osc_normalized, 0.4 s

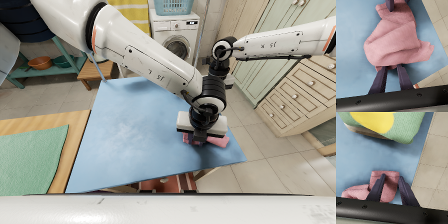R 481 -184 816, -14 -2 -99, 18 -98 0, 40. L 321 -106 817, 6 -11 -99, -21 -97 9, 28. Base. Head 0 52. Camera 144 0 1228, 62 0 -79, 0 -100 0

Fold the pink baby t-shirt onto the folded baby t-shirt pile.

[0.000, 0.018, -0.003, 0.010, 0.001, 0.000, 0.69, -0.003, 0.000, -0.001, 0.003, 0.006, 0.001, 0.72, 0.000, 0.000, 0.000, 0.000, 0.000]
